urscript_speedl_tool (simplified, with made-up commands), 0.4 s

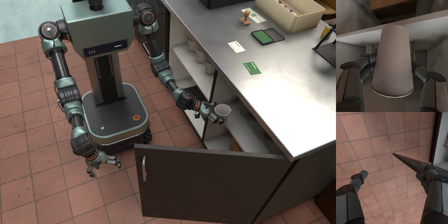R -252 1146 625, 24 97 6, 93 -25 28, 110, tips 0 -64 146, 12 63 147, -12 63 147. L 320 1174 980, 91 41 -5, 5 0 100, 64, tips 0 44 146, 12 -37 147, -12 -38 147. Camera 1758, 2 76 65, 100 -2 0

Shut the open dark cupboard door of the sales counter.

right: speedl(in_tool([-0.139, 0.112, -0.165, -0.53, -0.26, 0.16]), a=5)
right: rq_move(33)
right: set_thumb([0.000, -0.012, -0.002])
right: set_index([0.000, 0.011, -0.002])
right: set_middle([0.000, 0.011, -0.002])
left: speedl(in_tool([-0.058, -0.040, 0.204, -0.22, 0.01, -0.12]), a=5)
left: rq_move(131)
left: set_thumb([0.000, 0.000, 0.000])
left: set_index([0.000, 0.000, 0.000])
left: set_middle([0.000, 0.000, 0.000])
